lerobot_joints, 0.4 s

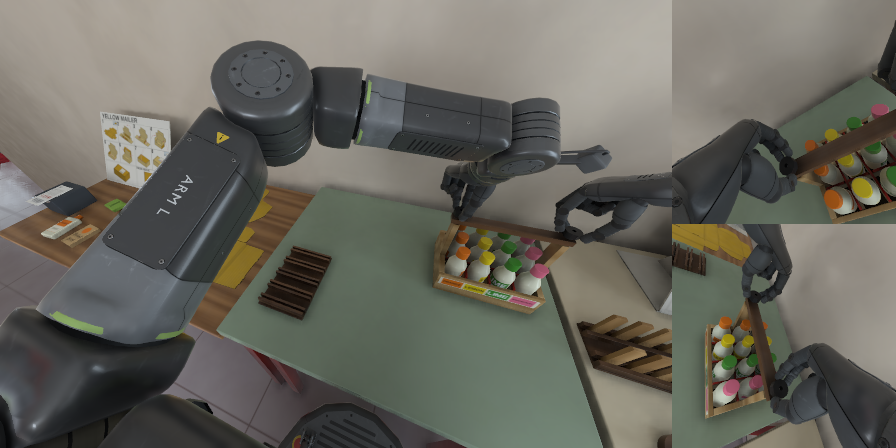R joints 104 58 -89 84 110 -67 -25, 544 -292 198, 0 0 -100, 65 76 0, 23, tips 15 29 125, 24 67 126, 7 66 126, -10 40 66, -21 39 59. L joints 119 -2 -107 77 82 -76 88, 540 -91 199, 1 0 -100, -99 -13 -1, 24, tips 14 -28 124, 24 -66 126, 6 -67 126, -9 -40 66, -21 -39 59. Torso joints 270. Base. Camera 101 26 514, 67 27 -69, 35 -94 -2
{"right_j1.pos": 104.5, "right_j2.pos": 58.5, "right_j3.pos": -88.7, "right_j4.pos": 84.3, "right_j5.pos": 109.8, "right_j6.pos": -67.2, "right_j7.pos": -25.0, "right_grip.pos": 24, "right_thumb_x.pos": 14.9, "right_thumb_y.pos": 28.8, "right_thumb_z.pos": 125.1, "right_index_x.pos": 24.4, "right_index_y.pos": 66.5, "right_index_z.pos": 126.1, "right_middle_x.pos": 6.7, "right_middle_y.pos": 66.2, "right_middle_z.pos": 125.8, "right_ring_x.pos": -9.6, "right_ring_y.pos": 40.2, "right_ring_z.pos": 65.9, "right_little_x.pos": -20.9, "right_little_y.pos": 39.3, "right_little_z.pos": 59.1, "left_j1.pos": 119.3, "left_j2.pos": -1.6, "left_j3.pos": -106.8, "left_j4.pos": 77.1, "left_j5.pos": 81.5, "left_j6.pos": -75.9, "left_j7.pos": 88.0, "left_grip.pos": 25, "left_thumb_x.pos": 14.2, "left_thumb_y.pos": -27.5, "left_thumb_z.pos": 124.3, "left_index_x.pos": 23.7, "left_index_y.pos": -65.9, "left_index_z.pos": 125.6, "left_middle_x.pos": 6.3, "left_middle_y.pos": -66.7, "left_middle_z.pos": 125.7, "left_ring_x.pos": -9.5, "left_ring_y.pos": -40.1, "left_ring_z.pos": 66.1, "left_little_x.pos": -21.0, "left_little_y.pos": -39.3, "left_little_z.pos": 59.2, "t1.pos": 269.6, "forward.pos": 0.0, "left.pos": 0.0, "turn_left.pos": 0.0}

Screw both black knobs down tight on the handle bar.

{"right_j1.pos": 110.1, "right_j2.pos": 60.5, "right_j3.pos": -94.9, "right_j4.pos": 99.2, "right_j5.pos": 82.5, "right_j6.pos": -65.4, "right_j7.pos": 28.7, "right_grip.pos": 7, "right_thumb_x.pos": 15.6, "right_thumb_y.pos": 35.5, "right_thumb_z.pos": 123.3, "right_index_x.pos": 23.2, "right_index_y.pos": 61.4, "right_index_z.pos": 125.0, "right_middle_x.pos": 6.2, "right_middle_y.pos": 62.2, "right_middle_z.pos": 124.7, "right_ring_x.pos": -9.6, "right_ring_y.pos": 40.2, "right_ring_z.pos": 63.5, "right_little_x.pos": -20.9, "right_little_y.pos": 39.3, "right_little_z.pos": 57.1, "left_j1.pos": 111.3, "left_j2.pos": 9.1, "left_j3.pos": -97.2, "left_j4.pos": 81.4, "left_j5.pos": 81.2, "left_j6.pos": -62.2, "left_j7.pos": 49.1, "left_grip.pos": 7, "left_thumb_x.pos": 15.0, "left_thumb_y.pos": -33.3, "left_thumb_z.pos": 123.4, "left_index_x.pos": 23.8, "left_index_y.pos": -63.8, "left_index_z.pos": 125.0, "left_middle_x.pos": 6.2, "left_middle_y.pos": -64.0, "left_middle_z.pos": 124.7, "left_ring_x.pos": -9.5, "left_ring_y.pos": -40.1, "left_ring_z.pos": 63.6, "left_little_x.pos": -21.0, "left_little_y.pos": -39.3, "left_little_z.pos": 57.3, "t1.pos": 270.1, "forward.pos": -0.1, "left.pos": 0.0, "turn_left.pos": 0.0}
